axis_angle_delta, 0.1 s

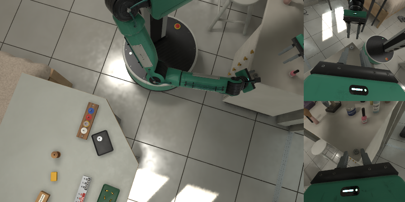R 561 215 832, 3 82 -58, 98 -13 -13, 40. L 560 345 930, -6 -75 -66, -100 9 -1, 37. Camera 597 -429 2179, -15 9 -99, 52 85 0

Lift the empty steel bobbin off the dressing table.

right position: 0.2 -2.7 1.8; rotation: 0.68 0.72 -0.11 9.3
left position: 0.0 0.0 0.0
